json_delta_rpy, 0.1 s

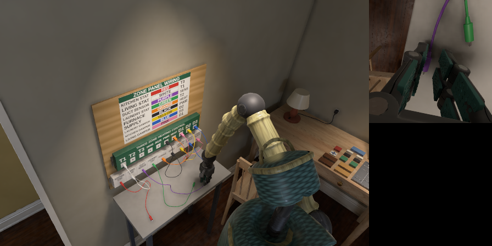R 657 -74 49, 2 -1 -100, 93 37 1, 20. Camera -235 454 1332, 72 -29 -63, -34 -94 5

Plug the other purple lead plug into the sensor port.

{"arm": {"position": {"x": -0.9, "y": 0.4, "z": -2.2}, "rotation": {"roll": 0.0, "pitch": 0.3, "yaw": 0.2}}}
